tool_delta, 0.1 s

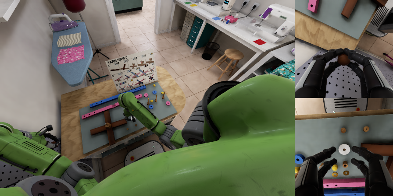R -111 719 268, 0 100 0, -92 0 -38, 38, tips 18 -27 146, 18 27 147, -18 27 146, -18 -27 147. L -510 592 57, 0 100 0, 74 0 -67, 0, tips 19 5 146, 18 -8 145, -18 -13 147, -18 12 146. Base. Camera 785, 0 86 51, 100 0 0

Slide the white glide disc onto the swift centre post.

R500500503500500500499t500499500i500500500m500499500r500500499 L500501500t499496498i500505498m500509497r500491497 B500500500
